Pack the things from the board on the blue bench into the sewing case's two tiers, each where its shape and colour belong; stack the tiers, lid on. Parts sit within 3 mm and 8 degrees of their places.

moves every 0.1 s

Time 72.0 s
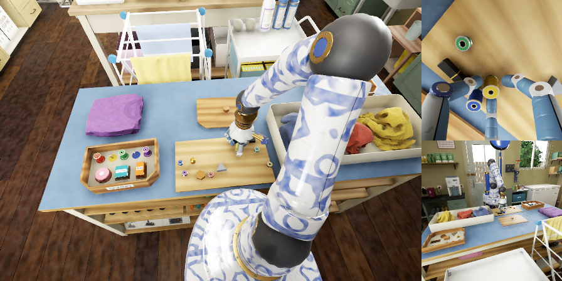C557 R528672358500600500410500456035t500475647i522513647m478512647e547541318

hold
Rt500506500i495498500m505497500
Rt500506500i495497500m505497500
Rt500506500i496497500m505497500
Rt500501500i498499500m502499500
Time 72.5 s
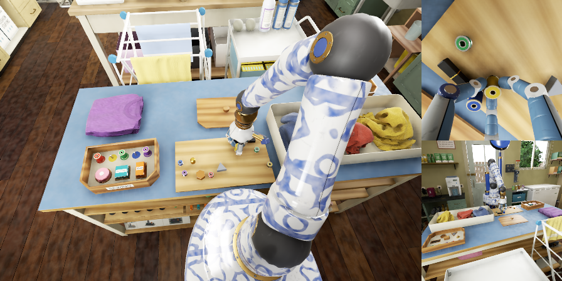C557 R527672359500600500410500456021t500483648i517510647m484509648e547541318

Rt500504498i495497498m506497497
Rt500507496i491495495m509494494
Rt500510495i488493493m512493493
hold
hold
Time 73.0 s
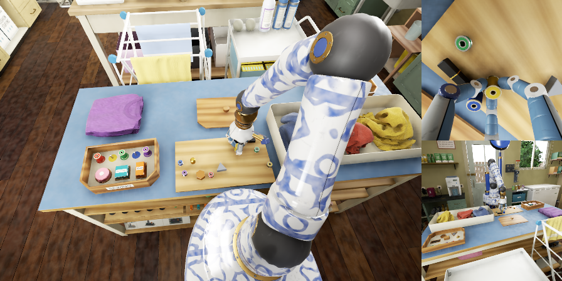C557 R527672358500600500410500456019t500484647i517510646m485508646e547541318

hold
R500489500
R499477500
R493464499500499500500
R482457498
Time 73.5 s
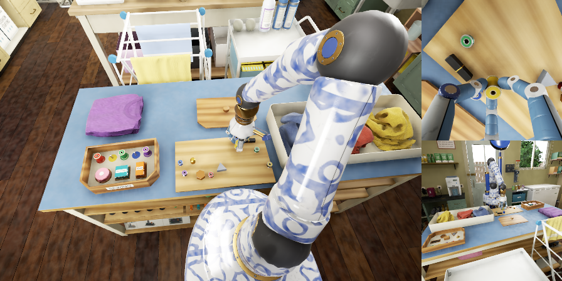C557 R526663358500600500410500456019t500484647i517510646m485508646e547537312

R465463497500498500500
R450475496500497500500
R440487495499496500500
R438494495499496500500
R438498494499496500500
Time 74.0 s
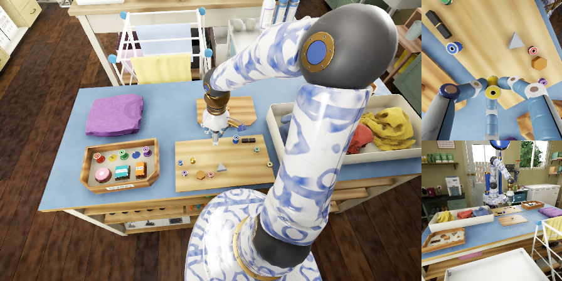C557 R502651357501600500413501451019t500484647i517510646m485508646e537534308

R439500494500496500500e479511518
R439500494500496501500e477513519
R439500495500496501500
R438500495500496501500
R438500495500496500500
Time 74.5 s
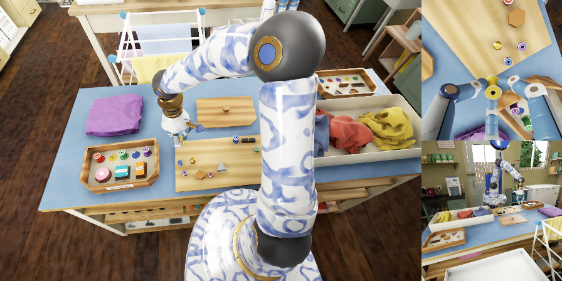C557 R470651354501600500417501445019t500484647i517510646m485508646e523540318

R439499494500496500500
R439499494500496501500
R439500495500496501500
R440500495500496501500
R439501495500496501500
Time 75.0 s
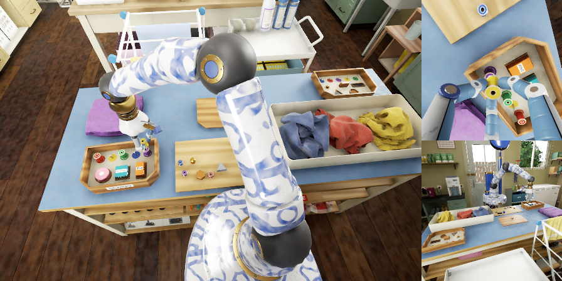C557 R438651352502600499421501439019t500484647i517510646m485508646e504552324

R439501495501496501500
R440505495501497501500
R442509495500497501500
R455517497
R469523498501498501500m510495495
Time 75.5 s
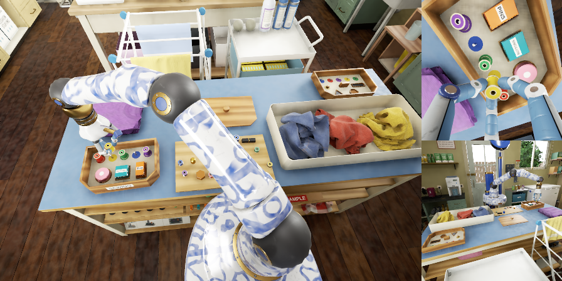C557 R409655349502600499424501435019t500484647i517510646m485508646e481571323

R485522500501499501500
R494517500
R500509501
hold
hold
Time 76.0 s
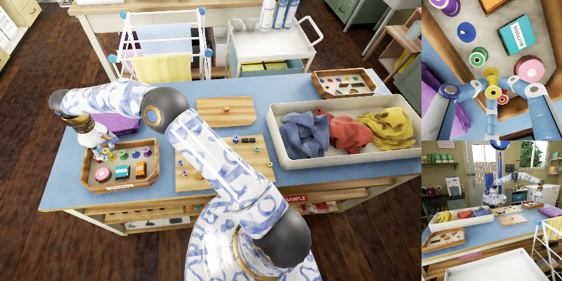C557 R404663349501600499425501434019t500485647i517510646m485509646e477577323

hold
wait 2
R500500501
R501502502501500500500
R501503502
R501504501
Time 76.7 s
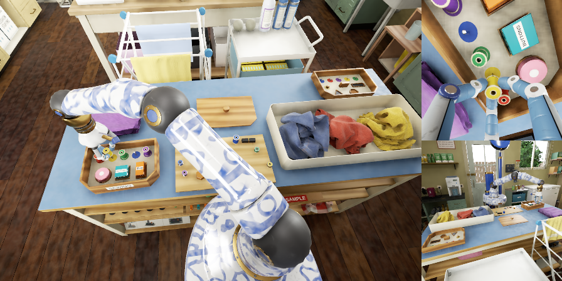C557 R405663350501600500425501434019t500485647i517510646m485509646e477577323

R500505500
R500506500
R500505500
R501505500
R500506500
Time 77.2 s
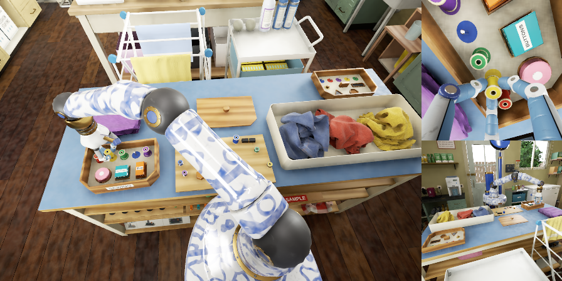C557 R405666350501600500425501434019t500485647i517510646m485509646e477578323

R500506500
R500505500
R500505500
R500505500
R500505500
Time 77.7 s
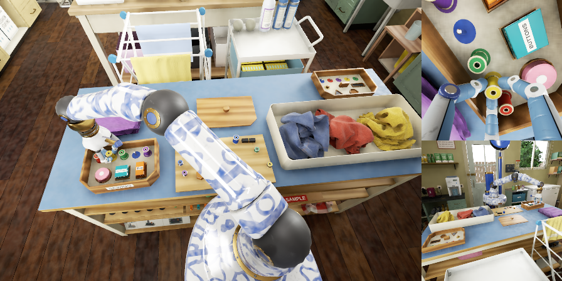C557 R405669350501600500425501434019t500485646i517510646m485509646e476580323

R500504500t501508496i488494494m510494495
hold
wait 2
Rt500504498i494497497m505497498
Rt500500501i500499500m501500500
Rt500499500i501500500m499501500
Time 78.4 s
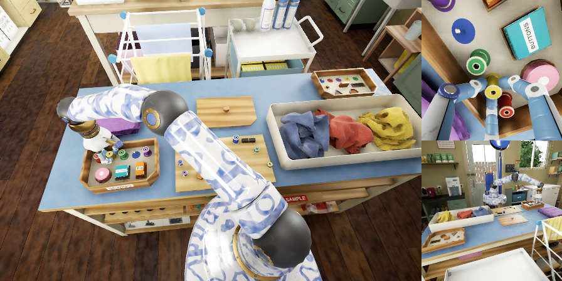C557 R405670350501600500425501434021t500483647i518510647m485509647e476580324

Rt500499500i501501500m499501500
Rt500498499i501501499m498501499
Rt500497500i502502500m498501500
Rt500493500i505503500m495503500
hold
Ri502501500
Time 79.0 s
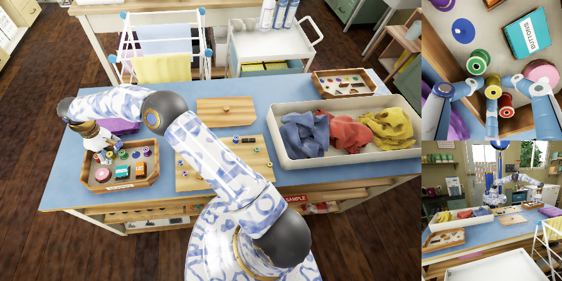C557 R405670350501600500425501434032t500477647i522513646m480512647e476580323

Ri499500500
Ri499499500
R501499500
R501493500
R500483500
R509474501500503500500
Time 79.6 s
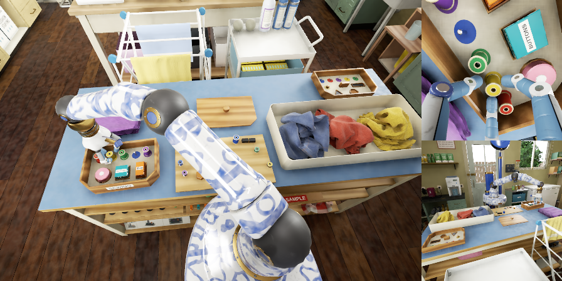C557 R405667350501600500425501434034t500475647i522513646m479513647e477579323

R525469504500508500500
R542473507500513500500
R554484508499517499500e541462507
R560493509499521499500
R563497510499523500500
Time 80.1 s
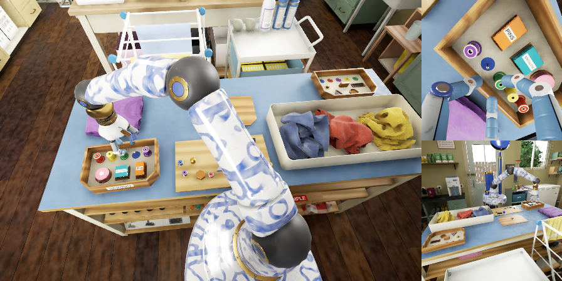C557 R426657353501600500411501454034t500475647i522513646m479513647e494560325

R564499510500525500500
R564500510499526499500
R563500511499527499500
R563500510499527499500
R564500510500528500500
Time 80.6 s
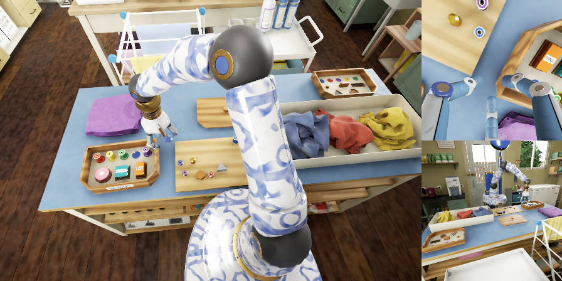C557 R459657358500600500400500500034t500475647i522512646m479513647e513546321

R563500510500528500500
R562500510499528499500
R562500510499527499500
R562500510500526499500
R563500510500525500500
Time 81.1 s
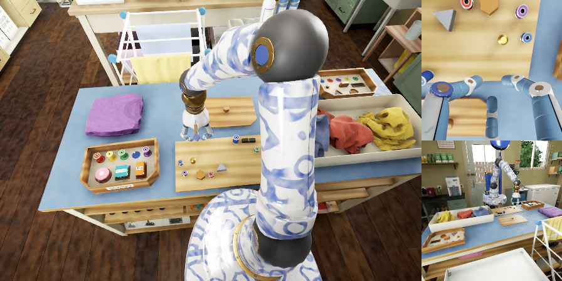C557 R491657363500600500412500547034t500475647i522512646m479513647e526538315

R562501510500524500500
R562504511500523499500
R556509509500519499500
R547515508500515499500
R533517505500511500500
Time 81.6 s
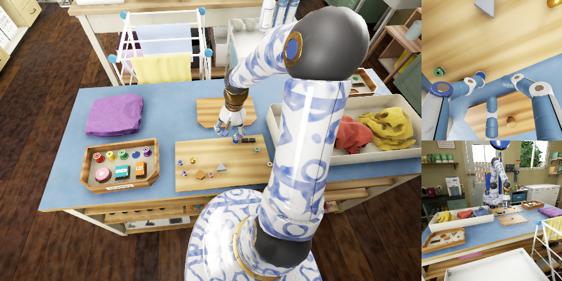C557 R521660367500600500435500576034t500475647i522512646m479513647e536537315

R518516503500507500500
R507512501500504499500
R502506500
hold
hold
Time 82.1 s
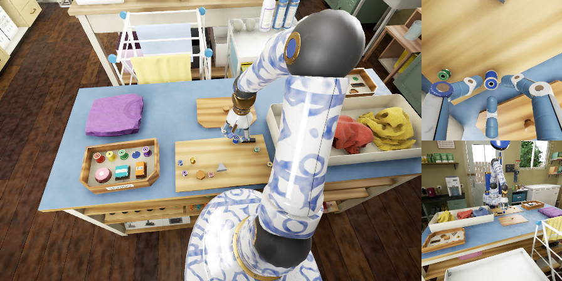C557 R526665368500600500441500581034t500475647i522512646m479513647e538540318

hold
R500507500
R501514501
R501516501
R501512501
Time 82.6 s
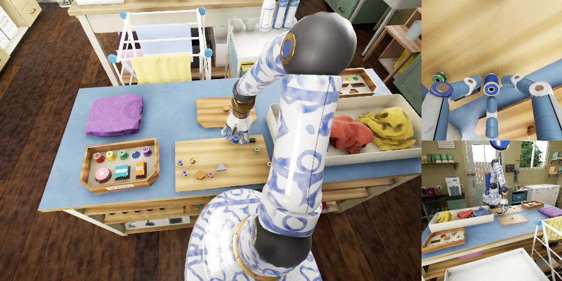C557 R526671368500600499441501581034t500475647i522512646m479513647e537542321

R500506500
hold
hold
Rt500503500i498499500m502498500
Rt500505500i496498500m504497500
Rt500505500m504497500
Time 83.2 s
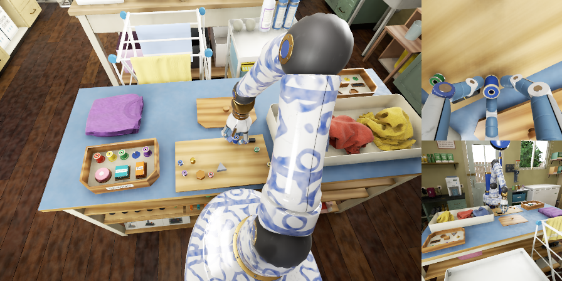C557 R526671368500600500441500581028t500479647i520511646m481511647e537543322

Rt500505500i496498500m505497500
Rt500505500i496498500m505498500
Rt500505500i496498500m505498500
Rt500502499i498499499m502499499
Rt500504497i494496496m506496496
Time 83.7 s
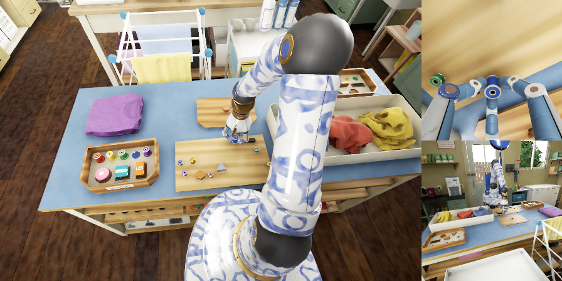C557 R526671368500600500441500581021t500483647i517510647m484509648e537543322

Rt500507496i490494495m510493494
Rt500509496i489494495m512493494
Rm511494494
hold
hold
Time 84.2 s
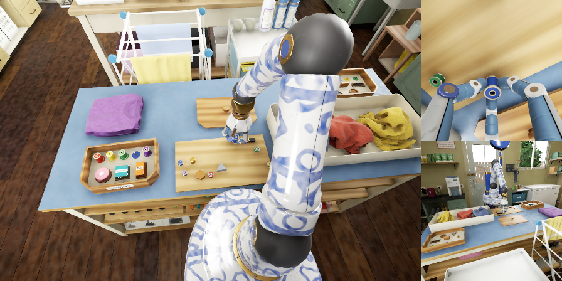C557 R526671368500600500441500581019t500484646i516509646m485509646e537543322

R500489500500499500500
R498477499500498500500
R489464497501492500500
R478458496500485500500
R461463494500480500500
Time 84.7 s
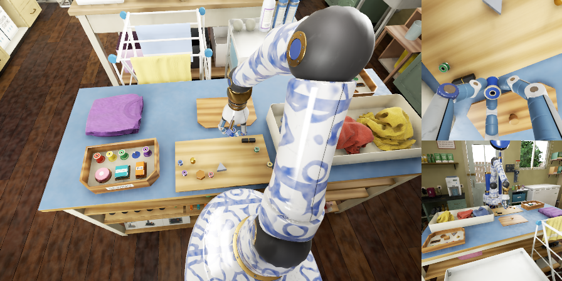C557 R520656367500600500430500571019t500484646i516509646m485509646e537537313

R449475492500477500500
R442487491500474500500
R440493490500472500500
R438498490499471500500
R437499490500470501500
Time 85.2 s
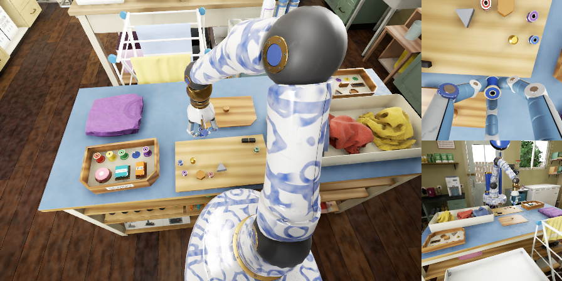C557 R489651363501600500405501530019t500484646i516509646m485509646e528536312

R438500490500469501500
R439500489500469501500
R439500490500469501500e479516517
R439500490501470501500e477518517
R439500490501472501500
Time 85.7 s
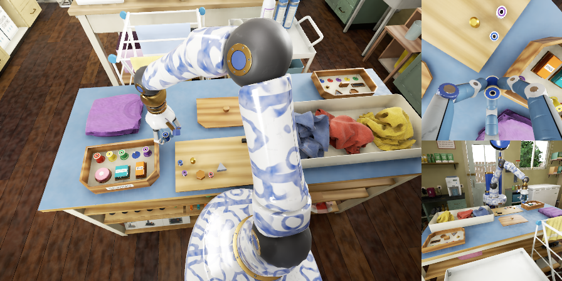C557 R457651358500600501403500475019t500484646i516509646m485509646e516543319

R439501490501473501500
R440505490500475500500
R443509490500477500500
R455517492500482501500
R468523495501487501500
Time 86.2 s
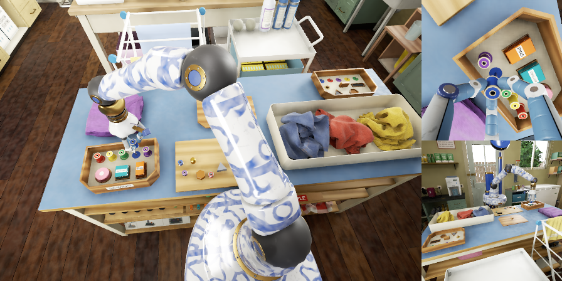C557 R430656353500600500420500439019t500484646i516509646m485509646e499557326

R485522498501494501500
R495517500
R500509500
Ri489496495m510493495
R501500500
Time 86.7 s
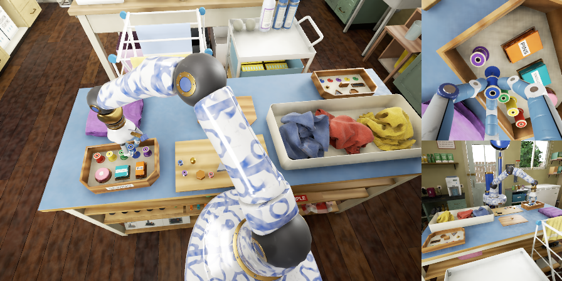C557 R427662353500600501422500437019t500484646i516510646m485509646e495562327

hold
hold
hold
R500500500
R501502499
R501504499
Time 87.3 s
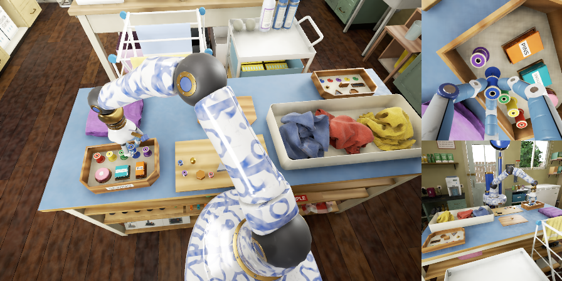C557 R427663353499600501422500437019t500484646i515510646m484508647e495562327

R501505499i491494495m512494494
R500505500
R500505500
R500505500
R501505500
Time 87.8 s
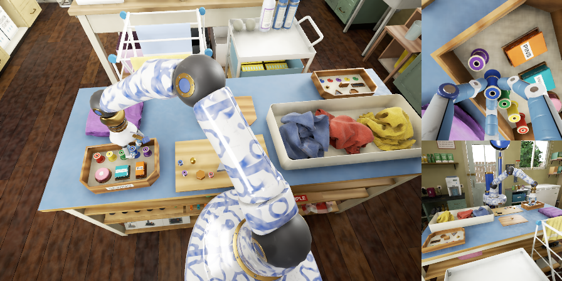C557 R427666353499600501422500437019t500484646i516510646m484509646e494563328

R500505500
R500505500
R500505500
R501505500
R501505500
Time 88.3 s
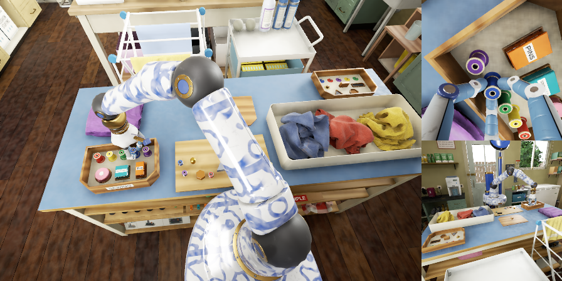C557 R427669353499600501422500437019t500484646i516510646m484509646e494564328

R500505500
R500504500
hold
hold
R500500500
hold
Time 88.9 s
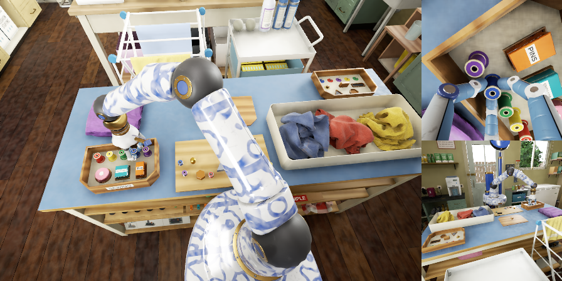C557 R427670353499600501422500437019t500484646i516510646m485509646e493565329

Rt500504498i495497498m506497497
Rt500499500i499500500m500500501
Ri501500500m499500500
Rt500499500i501501500m499501500
Rt500498500i502501500m498501500
Rt500497500i502502500m498501500
Rt500494500i505503500m495503500
Ri503502500m496502499
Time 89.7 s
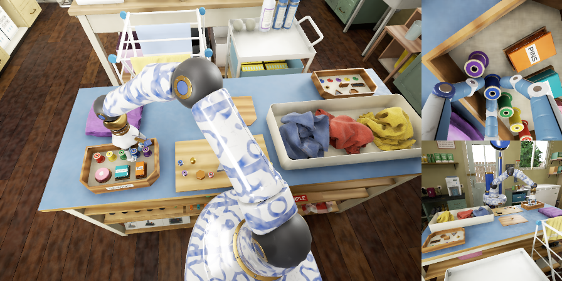C557 R427670353499600501422500437030t500478646i520512646m480511647e493565329

hold
Rm499501500
Rt500499500
R500499500
R500492500
R500481500
R508470499500500501500
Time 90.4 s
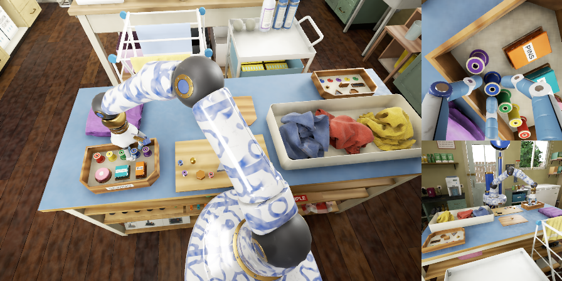C557 R427667353499600501422500437034t500475646i521513646m478513647e494563328

R521461496501500504500
R537465492503501508500
R554478488504502511500
R565493485505502514500
R568503485505502515500
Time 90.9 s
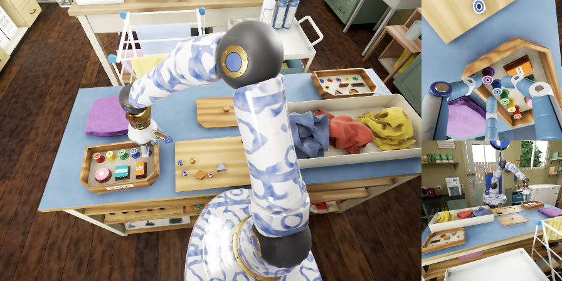C557 R447653348483598508422491438034t500475646i521513646m478513647e517542318

R562512486505502513500
R550521490504502510500
R533525493502501507500
R518522496501501505500
R506515498
